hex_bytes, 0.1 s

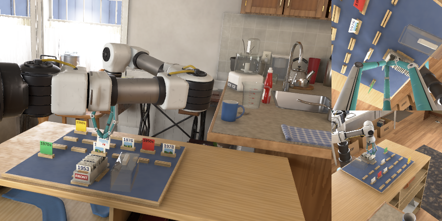R -188 434 1180, -11 99 4, -23 1 -97, 0, tips 0 -8 198, 4 3 198, -4 3 199. Base. Camera 561, 2 27 96, 100 -8 0

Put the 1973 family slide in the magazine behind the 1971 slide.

80383C84C800800800F28800800800800800800800800800800800800
